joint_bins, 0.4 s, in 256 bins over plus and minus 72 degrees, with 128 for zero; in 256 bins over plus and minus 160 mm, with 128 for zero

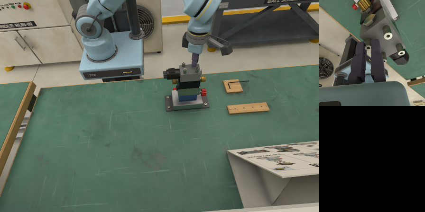R joints -91 50 -76 88 20 95 99, 411 412 216, 2 0 -100, 90 -44 2, 9. Torso joints 472. Base. Camera 873 288 654, -56 -1 -83, 6 100 -5

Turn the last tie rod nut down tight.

127 138 116 125 133 141 165 0 128 128 128 128
